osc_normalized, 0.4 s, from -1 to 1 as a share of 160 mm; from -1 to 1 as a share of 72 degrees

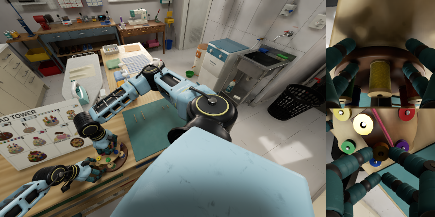R 419 -105 136, 0 0 -100, 41 -91 0, 15, tips 18 -15 131, 19 16 131, -19 8 128, -19 -7 128. L 457 6 26, -3 -35 -94, 99 -10 0, 60, tips 19 38 131, 19 -38 131, -19 -38 131, -19 39 131. Base. Head -60 50. Camera 91 -66 684, 32 -55 -77, -86 -51 0

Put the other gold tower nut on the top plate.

[0.013, -0.029, 0.002, 0.000, 0.000, 0.224, 0.67, -0.006, -0.046, 0.009, 0.000, 0.076, 0.018, 0.000, 0.015, 0.003, 0.000, -0.015, 0.003, 0.000, 0.000, 0.000, 0.000, 0.000, 0.000, -0.07, 0.000, 0.000, 0.000, 0.000, 0.000, 0.000, 0.000, 0.000, 0.000, 0.000, 0.000, 0.000, 0.000, 0.000, 0.000, 0.000, 0.000]
